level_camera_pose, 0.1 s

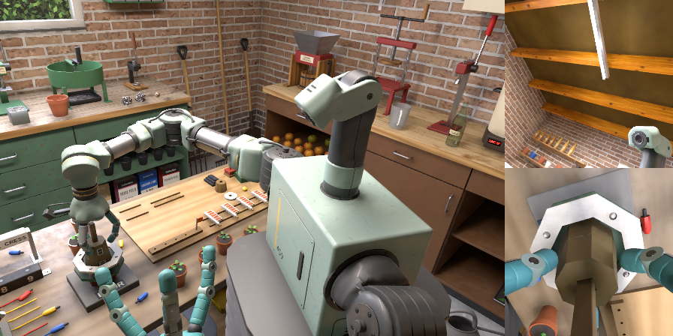R -390 659 757, 0 100 -1, 4 1 100, 58, tips 0 -37 146, 32 19 146, -32 19 147. L -98 338 340, -20 -82 53, 29 -57 -77, 142, tips 0 82 147, 71 -41 147, -71 -41 147. Base. Camera 813, 2 48 88, 100 -5 0
R403665439500600499504501600058t500500500i500500500m500500500 L475585335480418553529443423142t500500500i500500500m500500500 B500500500

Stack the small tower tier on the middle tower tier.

R403655439500600499504501600059
